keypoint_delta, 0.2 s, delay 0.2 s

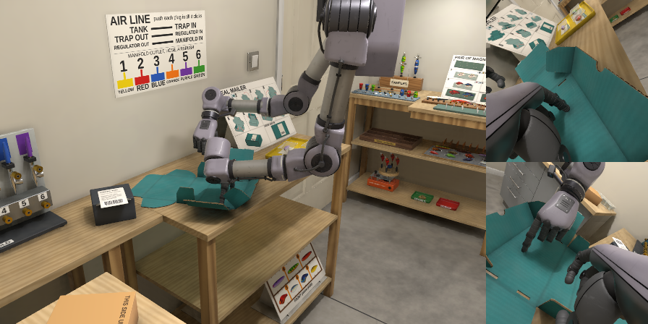R -123 553 1397, 0 100 0, -24 0 -97, 23, tips 16 20 108, 23 71 109, 5 44 74, -11 40 65, -27 38 59. L -60 622 1233, -10 99 4, -20 2 -98, 64, tips 15 7 124, 25 -100 126, 5 -45 64, -12 -43 57, -28 -40 51. Base. Camera 638, 0 38 93, 100 0 0

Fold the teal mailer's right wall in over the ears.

R487506502499499498502500506t500502500i500500500m500500501r500500500l500500499 L504514498502500512497502483t500494501i499507501m500500501r500501500l500500500 B500500500
